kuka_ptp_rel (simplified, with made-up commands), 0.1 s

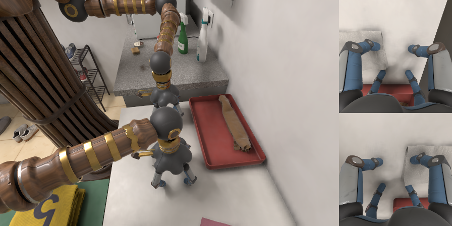R joints 43 82 -95 93 81 -84 -19, 739 -222 840, 3 2 -100, 35 94 2, 99, tips 0 -60 179, 67 0 178, 0 59 179, -60 0 179. L joints 29 89 -103 107 83 -78 59, 622 35 840, 3 1 -100, -94 34 -2, 100, tips 0 60 179, 68 0 178, 0 -60 179, -59 0 179. Torso joints 252. Base. Camera 834 -444 1419, -26 62 -74, 94 33 -5

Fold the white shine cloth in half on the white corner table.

R: PTP_REL {A1 -0.07, A2 0.01, A3 0.07, A4 -0.27, A5 0.04, A6 -0.02, A7 -0.21}
R: GRIP(99.9)
R: SET_index({index_x -2.3, index_y 0.1, index_z 0.6})
L: PTP_REL {A1 0.17, A2 0.03, A3 0.03, A4 0.06, A5 0.02, A6 -0.02, A7 -0.12}
L: GRIP(99.6)
L: SET_index({index_x -2.1, index_y -0.2, index_z 0.5})
